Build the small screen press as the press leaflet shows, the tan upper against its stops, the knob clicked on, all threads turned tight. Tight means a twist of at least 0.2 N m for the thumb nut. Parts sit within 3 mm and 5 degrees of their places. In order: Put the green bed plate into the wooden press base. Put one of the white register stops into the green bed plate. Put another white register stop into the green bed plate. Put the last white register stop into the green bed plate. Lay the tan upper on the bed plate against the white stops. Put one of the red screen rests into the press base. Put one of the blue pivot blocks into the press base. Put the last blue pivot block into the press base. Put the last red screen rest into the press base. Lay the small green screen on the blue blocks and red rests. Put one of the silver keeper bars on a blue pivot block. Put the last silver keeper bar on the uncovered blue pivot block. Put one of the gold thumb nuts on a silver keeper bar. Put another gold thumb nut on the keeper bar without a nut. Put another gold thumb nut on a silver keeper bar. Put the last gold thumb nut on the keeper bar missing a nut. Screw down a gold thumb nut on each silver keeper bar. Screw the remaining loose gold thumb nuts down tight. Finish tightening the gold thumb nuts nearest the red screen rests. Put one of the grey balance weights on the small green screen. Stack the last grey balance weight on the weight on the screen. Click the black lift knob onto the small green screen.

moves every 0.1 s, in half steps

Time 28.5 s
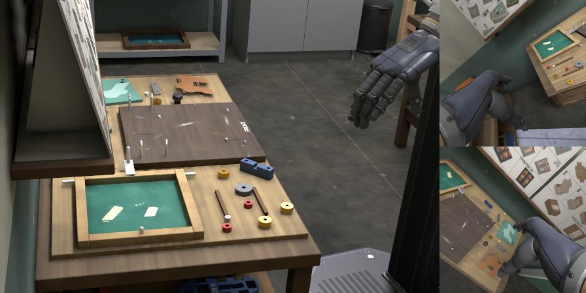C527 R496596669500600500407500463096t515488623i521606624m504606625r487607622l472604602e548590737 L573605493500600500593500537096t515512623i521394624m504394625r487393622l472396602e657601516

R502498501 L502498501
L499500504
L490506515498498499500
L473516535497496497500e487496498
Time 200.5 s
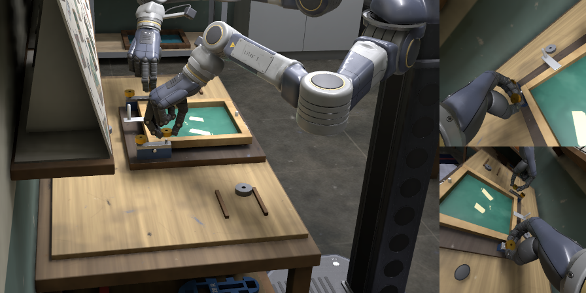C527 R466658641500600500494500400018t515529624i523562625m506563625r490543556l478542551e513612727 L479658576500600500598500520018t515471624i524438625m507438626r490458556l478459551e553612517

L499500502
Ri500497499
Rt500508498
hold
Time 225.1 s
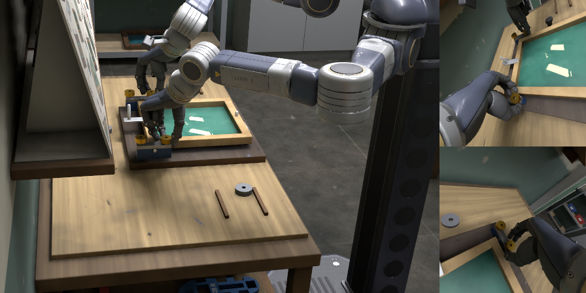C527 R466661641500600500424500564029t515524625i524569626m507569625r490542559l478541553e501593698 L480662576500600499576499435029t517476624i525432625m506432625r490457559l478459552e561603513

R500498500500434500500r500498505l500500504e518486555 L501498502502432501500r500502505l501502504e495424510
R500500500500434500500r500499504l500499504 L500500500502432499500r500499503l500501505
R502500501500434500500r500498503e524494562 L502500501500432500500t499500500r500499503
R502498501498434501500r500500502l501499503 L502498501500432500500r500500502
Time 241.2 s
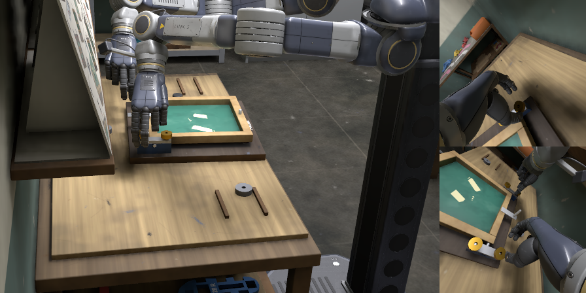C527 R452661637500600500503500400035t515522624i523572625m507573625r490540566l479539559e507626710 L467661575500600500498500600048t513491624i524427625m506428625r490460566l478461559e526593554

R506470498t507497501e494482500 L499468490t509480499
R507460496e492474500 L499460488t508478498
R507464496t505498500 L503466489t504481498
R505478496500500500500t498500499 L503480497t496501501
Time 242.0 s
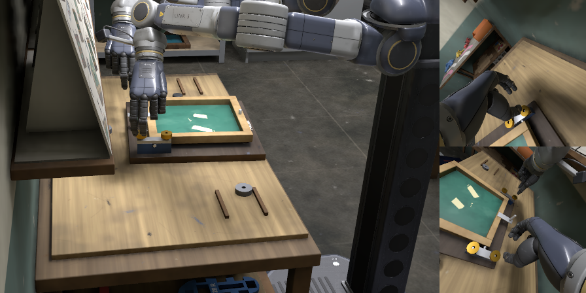C527 R452654637500600500503500400036t516521625i523572625m507573625r490540566l479539559e506621710 L466654573500600500497500600035t516478624i524427625m506428625r490460566l478461559e526590554

hold
R505500503 L504500501
R512508519 L503506516
R516514535 L501512533
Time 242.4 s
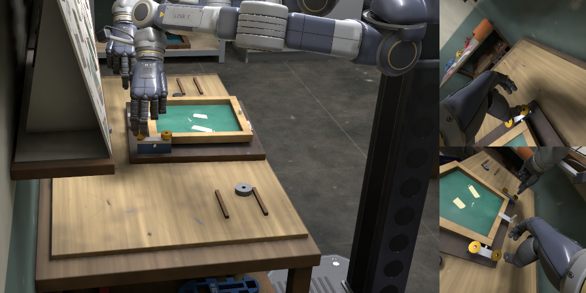C527 R453654639500600500503500400036t515521624i523572625m507573625r490540566l479539559e507622712 L466654574500600500497500600036t515478624i524427625m506428625r490460566l478461559e526590555

R516514535 L499512534
R514510525 L501510525
R510504512
L502500501
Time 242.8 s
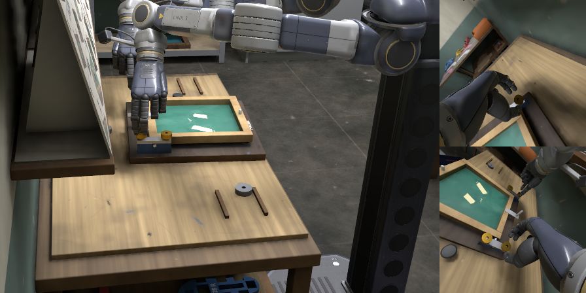C527 R455657644500600500503500400036t515521624i523572625m507573625r490540566l479539559e510625716 L466657580500600499497501600036t515478624i524427625m506428625r490460566l478461559e524592559

hold
R502500499
hold
hold
hold
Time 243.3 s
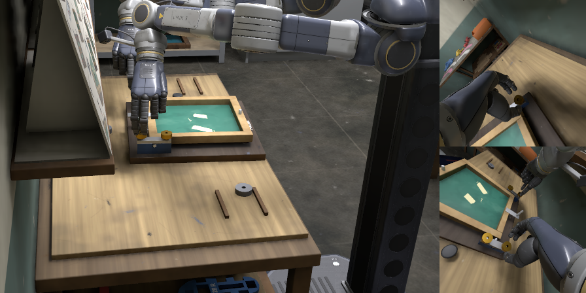C527 R455657644500600500503500400036t515521624i523572625m507573625r490540566l479539559e510625716 L466657580500600500497500600036t515478624i524427625m506428625r490460566l478461559e524592559

R504508499t500503500i500498500m500497500 L503510497502502499500t500498500i500503500m500503500e499500502
R504518501500502500500m500499500r500500499l500501499 L503520497t500497500i499502500m500502500r500500499l501500499
R502520501m500498500r500500499l500501500 L503520497t500498500i500502500r500501500l501500500
R502514499t500503500i500498500 L504516499t500498500i500501500m500501500r500500499
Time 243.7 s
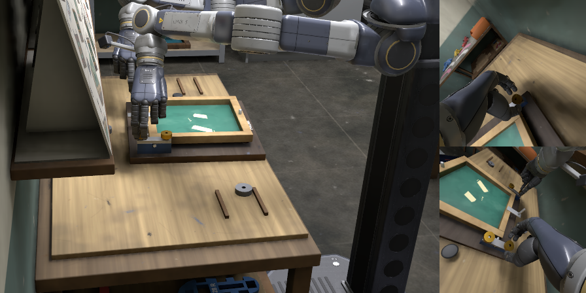C527 R456660645500600500502500400032t516524624i523570625m507571625r490540566l478539559e510627717 L466660580500600500498500600031t515476624i524430625m506430625r490460566l479461559e524593558

R502508499t499500500i500499500r500500501l501500501 L504510499t500501500i501500500r500500501l500500501
Lt500500501i500501500
Ri500501500
Li499500500
hold
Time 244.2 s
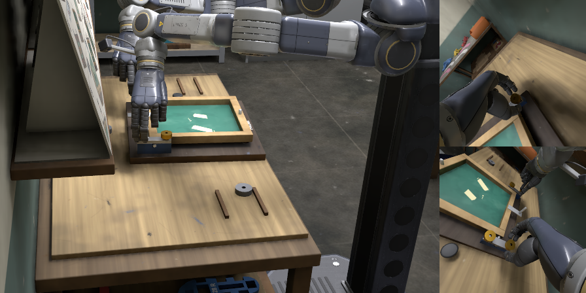C527 R456661645500600500502500400031t515524624i523570625m507570625r490540566l479539560e511628716 L466661580500600500498500600030t515476625i523430625m506430625r490460567l479461560e524594558

hold
Rt500505500i500495500m500495500 L501498498t500493499i500505500m501505500
R503498497
R503498497501502502500t500505500i500495500m500495500 L502498499500502500500i500505500m500505500
R501498498501506502500t500505500i500495500m500495500 L504498499500506500500t500501500i500505500m500505500
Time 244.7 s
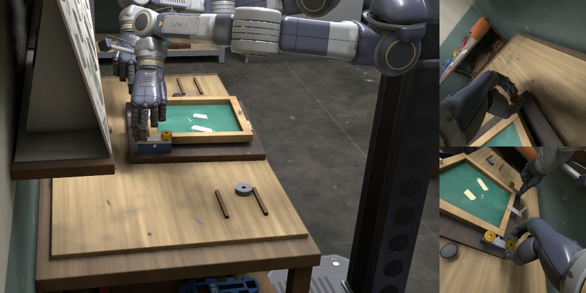C527 R456661645500600500501500400022t515528625i523565626m507565625r490540566l479539560e511628717 L466661580500600500499500600021t515472624i523435626m506436626r490460567l479461560e524594558

R502498499500516500500t500500499i500495500m500495500 L503498497500514500500t500501500i500505500m500505500
R503500497500526500500t500499500i500499500m500495500e509500516 L501498498501526502500i500500499m500506500
R504500499500544500500t500502500i500498500m500499500 L502498499501544502500t500494499i500503499m500502499r500500499
R502498499500562500500t502515496i499494498m499496498r500500498l500500499 L502498501500562500500t501482495i499508498m499506497r500500497l500500498e521478457
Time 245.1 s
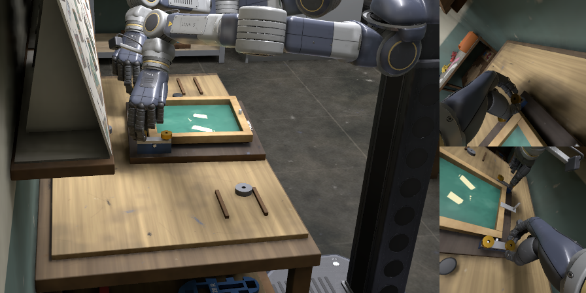C527 R456662644500600500474500403020t514527625i524562626m507562626r490540566l479539560e513628721 L466661580500600500525500597019t516472625i524437625m506439626r490460566l479461560e526592553

R502498499500568500500t504526492i498489496m499491496r500500497l500500497 L502498501500568500500t501480494i499509498m499507496l501500497
R502498499500564500500t505534486i498484494m499486493r500500497 L502498499500564500500t501479494i498511497m500509496r500500497
R503496497498540501500t505532487r500500497l501500497 L501498498500540500500t501479493i498512496m500510495r500500497l501499497
Rr500500497 L504498499501514502500t501478493i498513496m500511495r500500497
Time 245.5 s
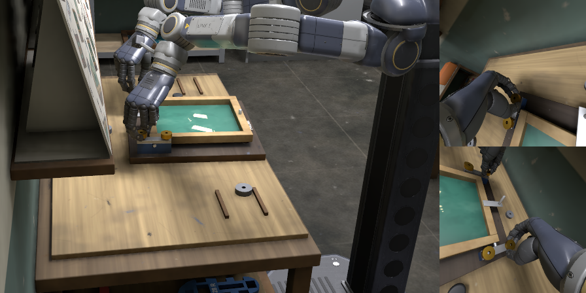C527 R455662645500600500441500419016t512530624i525561625m506561625r490540562l479539556e517629725 L466661580500600500559500581016t516470624i524438626m506439625r490460562l479460556e531589544

R503496497500502500500t507531487r500500497l501500498 L502498499t501477492r500500497l500500498
Rr500500497l500500498 Lr500500497l500500498
Lt502476491i497513495m500512495l500500498
R503498497500506500500i496484494m499486493r500501497l500500498 L502498499502504499500t502475491r500499497l500499498e501492502
